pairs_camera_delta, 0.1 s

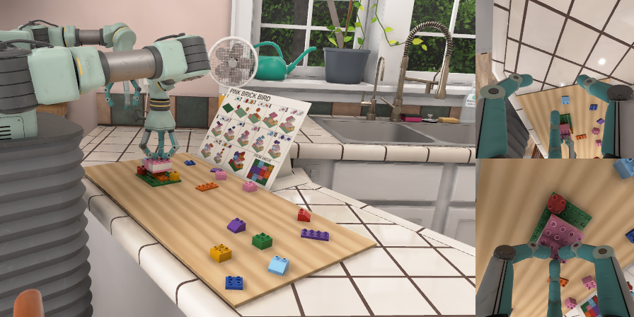R -238 -3 1239, -5 96 28, 80 -13 58, 15, tips 0 -16 133, 13 8 133, -13 7 132. L -415 -201 1480, -5 96 28, 58 -20 79, 80, tips 0 48 146, 42 -23 146, -42 -24 146. Base. Camera 442, 5 -96 -28

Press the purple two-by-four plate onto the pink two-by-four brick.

R: position x=+0 y=+0 z=+0 thumb thumb_x=+0 thumb_y=+0 thumb_z=+0 index index_x=+0 index_y=+0 index_z=+0 middle middle_x=+0 middle_y=+0 middle_z=+0 | L: position x=+0 y=+0 z=+0 grip=+1 thumb thumb_x=+0 thumb_y=+0 thumb_z=+0 index index_x=+0 index_y=+0 index_z=+0 middle middle_x=+0 middle_y=+0 middle_z=+0 | base forward=+0 left=+0 turn_left=+0.0
